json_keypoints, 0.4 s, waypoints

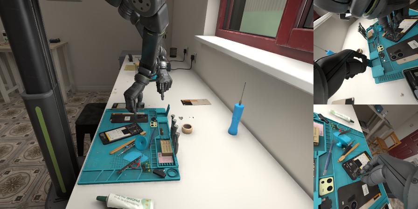R 281 -221 823, 2 3 -100, -86 -52 -3, 3, tips 12 32 104, 20 47 106, 5 48 105, -8 34 52, -18 34 47. L 421 -119 842, -6 0 -100, -13 99 1, 0, tips 28 -65 79, 24 -89 104, 5 -33 54, -8 -32 49, -18 -31 46. Base. Camera 189 -866 1180, 25 86 -45, 96 -26 2
{"right": {"points": [278.6, -224.7, 943.3, 291.1, -215.3, 823.8, 271.5, -227.2, 823.0], "thumb": [12.3, 31.6, 103.8], "index": [20.1, 46.6, 105.5], "middle": [5.5, 47.7, 105.3], "ring": [-7.9, 34.5, 51.7], "little": [-18.2, 33.5, 46.7]}, "left": {"points": [427.7, -119.8, 961.7, 419.7, -109.5, 842.0, 422.2, -129.3, 841.8], "thumb": [27.7, -65.2, 79.1], "index": [23.6, -89.1, 104.2], "middle": [4.6, -33.4, 53.7], "ring": [-7.9, -31.7, 49.4], "little": [-18.2, -31.3, 46.2]}, "base": [0.0, 0.0, 0.000]}

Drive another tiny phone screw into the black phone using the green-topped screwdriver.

{"right": {"points": [278.6, -225.3, 946.2, 289.8, -216.7, 826.6, 272.7, -227.1, 826.0], "thumb": [13.0, 35.6, 102.7], "index": [20.2, 44.8, 105.5], "middle": [5.4, 46.4, 104.9], "ring": [-8.0, 34.5, 51.6], "little": [-18.0, 33.6, 46.7]}, "left": {"points": [427.7, -119.9, 961.6, 419.6, -109.8, 841.9, 422.2, -129.6, 841.7], "thumb": [27.7, -65.3, 78.9], "index": [24.0, -92.3, 102.3], "middle": [4.6, -33.4, 53.6], "ring": [-7.9, -31.8, 49.3], "little": [-18.1, -31.3, 46.1]}, "base": [-0.2, 0.0, 0.001]}
